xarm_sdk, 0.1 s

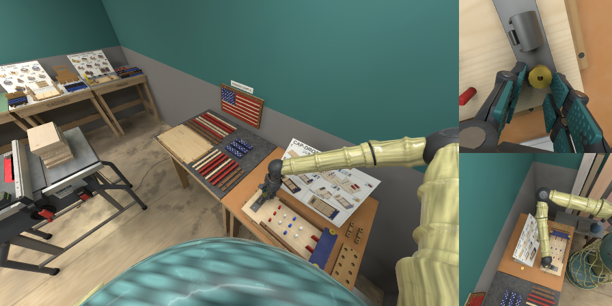R 597 -134 897, 0 0 -100, 94 33 0, 33. Base. Camera 130 12 1684, 69 11 -72, 16 -99 0
arm.set_servo_cartesian([597.1, -134.4, 897.2, 179.9, -0.2, 109.3])
arm.set_gripper_position(252)
base.move(0.0, 0.0, 0.0)

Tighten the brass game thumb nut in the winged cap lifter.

arm.set_servo_cartesian([603.8, -130.0, 898.1, 179.9, -0.2, 135.3])
base.move(0.1, 0.0, 0.0)
